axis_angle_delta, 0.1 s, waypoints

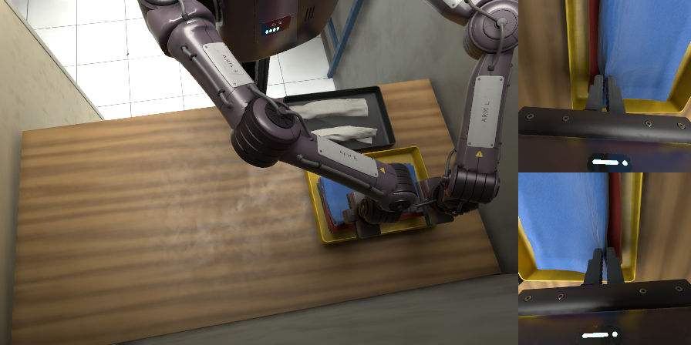R 532 26 90, -10 3 -99, 96 -27 -10, 6. L 580 201 91, -10 3 -99, -96 27 10, 5. Base. Camera 588 -308 1012, -28 17 -94, 43 90 3

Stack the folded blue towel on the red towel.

right position: 0.3 -0.1 -0.8; rotation: -0.21 -0.98 0.00 2.8; gripper: 0.7
left position: 0.4 -0.1 -0.9; rotation: -0.31 -0.95 0.00 2.7; gripper: 0.6
base: 0.0 0.0 0.0
